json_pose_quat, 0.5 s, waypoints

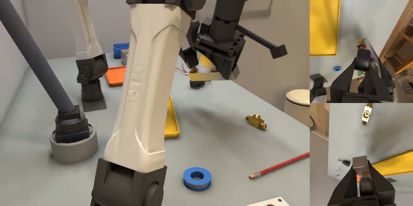R 392 26 131, 4 43 -90, -73 -60 -32, 32. L 313 98 160, 33 -35 -87, 92 -8 38, 27. Camera 39 -570 351, 23 88 -41, 96 -27 -4
{"right": {"position": [0.392, 0.026, 0.131], "rotation": [0.210, -0.891, 0.395, 0.072], "gripper": 0.032}, "left": {"position": [0.313, 0.098, 0.160], "rotation": [0.250, 0.734, 0.632, 0.012], "gripper": 0.027}}

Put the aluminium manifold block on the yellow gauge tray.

{"right": {"position": [0.392, 0.024, 0.130], "rotation": [0.204, -0.895, 0.392, 0.064], "gripper": 0.022}, "left": {"position": [0.311, 0.096, 0.158], "rotation": [0.111, 0.942, 0.317, 0.015], "gripper": 0.044}}
